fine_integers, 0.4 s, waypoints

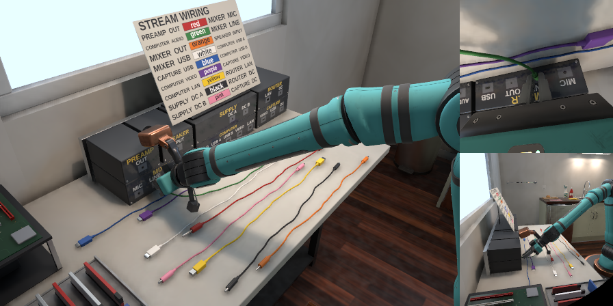R 883 194 37, 77 1 -63, -1 100 0, 10. Camera 201 656 677, 56 -62 -56, -74 -67 0
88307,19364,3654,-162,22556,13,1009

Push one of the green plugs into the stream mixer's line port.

88319,19331,3673,-146,22472,2,0
